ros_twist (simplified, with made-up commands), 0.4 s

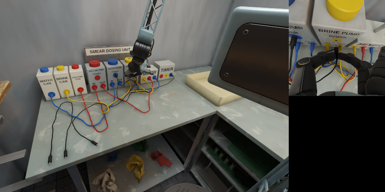R 781 -155 916, 52 -28 -81, -29 -95 14, 4, tips 0 -16 158, 30 126 155, 0 12 162, -30 126 156. Camera 119 391 1332, 59 -58 -56, -67 -74 7

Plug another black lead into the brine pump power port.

twist: {linear: {x: 0.030, y: -0.011, z: 0.004}, angular: {x: 0.01, y: 0.05, z: -0.06}}
gripper: {position: 0.000}
thumb: {thumb_x: 0.000, thumb_y: 0.000, thumb_z: 0.000}
index: {index_x: 0.000, index_y: 0.000, index_z: 0.000}
middle: {middle_x: 0.000, middle_y: 0.000, middle_z: 0.000}
ring: {ring_x: 0.000, ring_y: 0.000, ring_z: 0.000}
